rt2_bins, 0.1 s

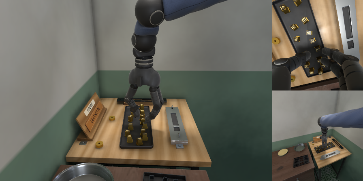R 881 -176 72, -1 0 -100, -97 -23 1, 28, tips 0 -30 177, 15 21 178, -15 20 178. Base. Camera 529 341 406, 56 -75 -36, -80 -60 -1

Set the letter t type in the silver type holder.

0 128 128 125 128 128 129 222 128 129 127 128 126 127 128 125 127 128 128 128
